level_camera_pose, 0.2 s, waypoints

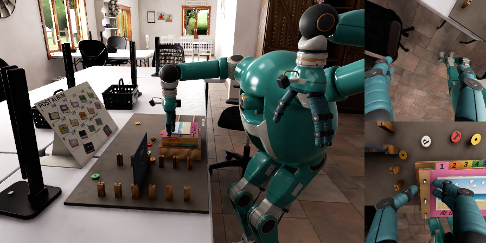R -46 402 958, 1 100 -2, 5 2 100, 29, tips 0 -24 146, 12 22 146, -12 22 146. L 282 222 555, 0 100 0, -35 0 94, 126, tips 0 75 145, 12 -74 147, -12 -74 147. Base. Camera 1275, 0 35 94, 100 -1 0
R488601490501600498505502600029t500500500i500500500m500500500 L570556389500600500465500594126t500500500i500500500m500500500 B500500500

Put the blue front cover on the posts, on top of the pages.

R487596489500600491495509599030m500501500
